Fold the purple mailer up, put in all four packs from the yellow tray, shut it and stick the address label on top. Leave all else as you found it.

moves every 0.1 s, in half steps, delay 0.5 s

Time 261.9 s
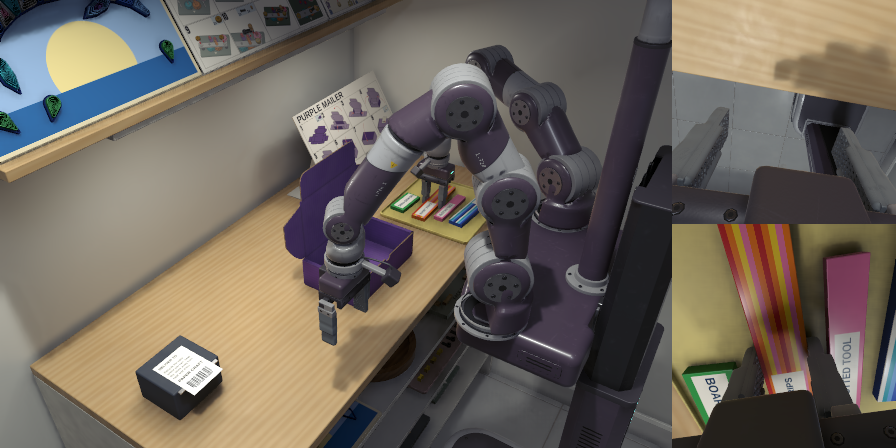C534 R565738623500600500582500442040e586624587 L499702459500600500557500582094e543591455

R414474398
R405494392
R405498388
R408496385
R410494382498502504500
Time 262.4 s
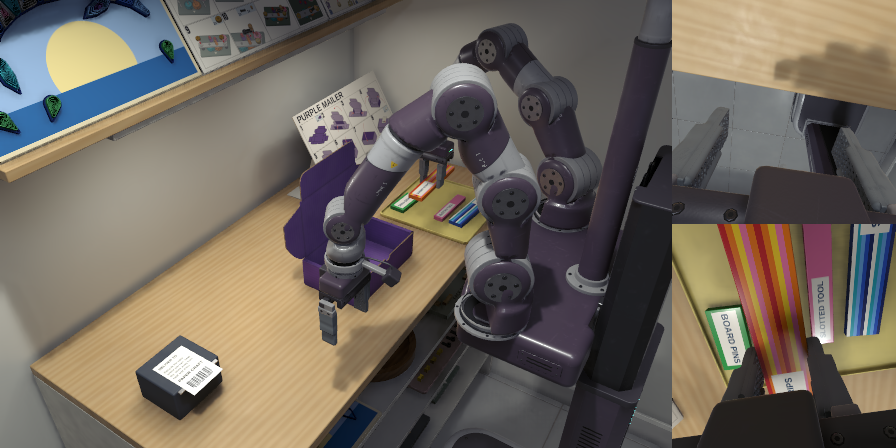C534 R559716612500600501582500442040e586608572 L499702459500600500557500582094e543591455

R413494382
R413496382
R413502382
R419514388
R439550415
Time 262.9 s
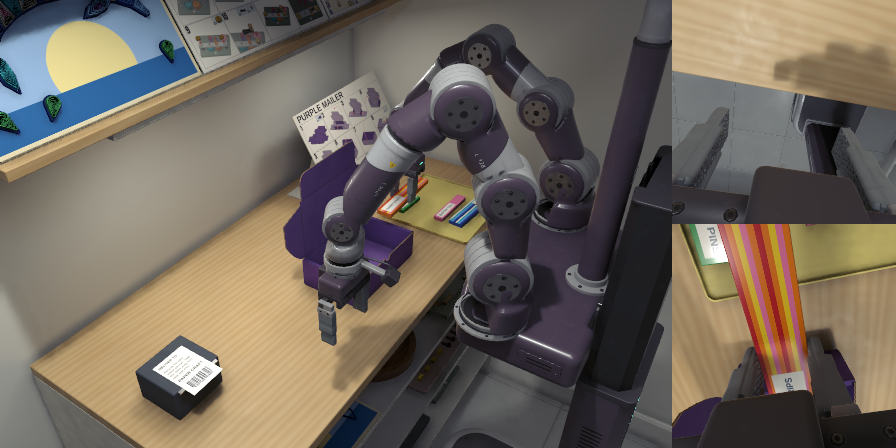C534 R535714584501600501582500442040e574608556 L499702459500600500557500582094e543591455

R466582450
R486594478
R497586492
R502570499
R503554501
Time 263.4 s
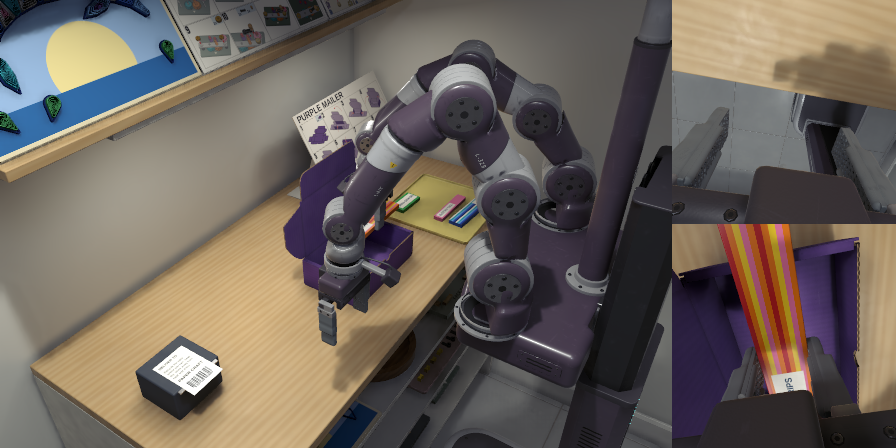C534 R513716555501600501581500442040e561615543 L499702458500600500557500582094e543591455

R504536500
R502522499
R502510499500500500500
hold
hold
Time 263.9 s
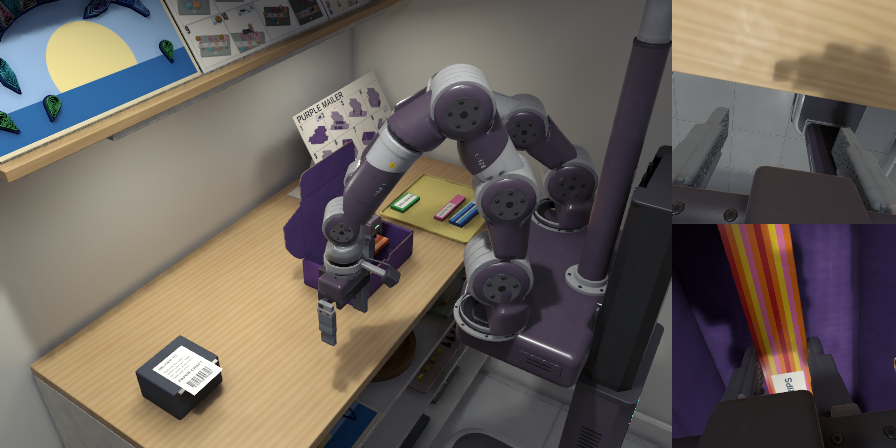C534 R510737551500600500581500442040e553628543 L499702458500600500557500582094e543591455

hold
hold
R503500501500500500515
hold
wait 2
R503480501
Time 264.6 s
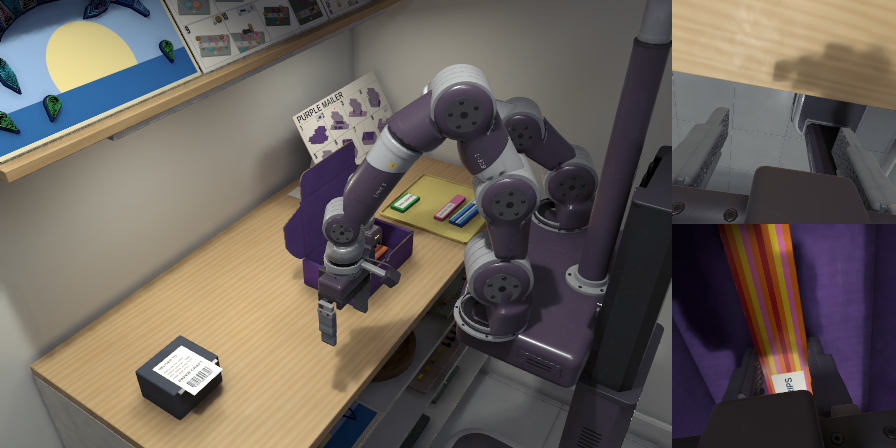C534 R510742551500600500581500442040e552630543 L499702458500600500557500582094e543591455

R504450502
R507418503
R512392504
R536392520500500500539
R572412542
